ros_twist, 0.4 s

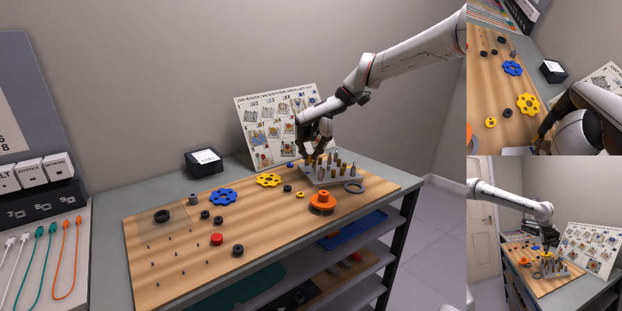R 595 -225 909, 3 3 -100, 89 45 4, 0, tips 21 51 176, 23 79 178, 9 64 89, -14 60 80, -31 59 73. Base. Camera 187 414 1257, 71 -56 -42, -65 -76 -8

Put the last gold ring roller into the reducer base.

twist: {linear: {x: 0.003, y: -0.087, z: -0.038}, angular: {x: 0.00, y: -0.01, z: -0.07}}
gripper: {position: 0.000}
thumb: {thumb_x: 0.000, thumb_y: 0.000, thumb_z: 0.000}
index: {index_x: 0.000, index_y: 0.000, index_z: 0.000}
middle: {middle_x: 0.000, middle_y: 0.000, middle_z: 0.000}
ring: {ring_x: 0.000, ring_y: 0.000, ring_z: 0.000}
little: {little_x: 0.000, little_y: 0.000, little_z: 0.000}
cmd_vel: {linear: {x: 0.000, y: 0.000}, angular: {z: 0.000}}
